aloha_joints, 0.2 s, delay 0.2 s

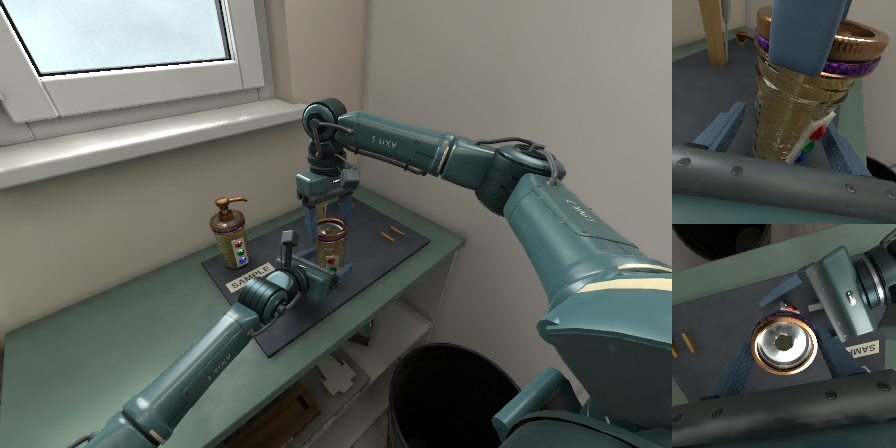R joints 85 46 -77 82 -90 102 -153, 515 -277 152, -9 3 -100, -16 99 4, 72. L joints 47 -10 -66 63 -141 23 0, 516 -275 58, 44 -83 -34, -89 -46 0, 86. Torso joints 376. Base. Head -31 36. Camera 104 -45 500, 69 -42 -59, -51 -86 0
[0.812, -0.170, -1.160, 1.107, -2.469, 0.399, -0.004, 0.78, 1.484, 0.797, -1.348, 1.423, -1.578, 1.777, -2.673, 0.65, 0.376, 0.000, 0.000, 0.000, -0.540, 0.626]

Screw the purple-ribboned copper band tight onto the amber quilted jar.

[0.812, -0.170, -1.160, 1.107, -2.470, 0.399, -0.004, 0.78, 1.469, 0.839, -1.350, 1.524, -1.642, 1.709, -2.626, 0.60, 0.376, 0.000, 0.000, 0.000, -0.540, 0.626]
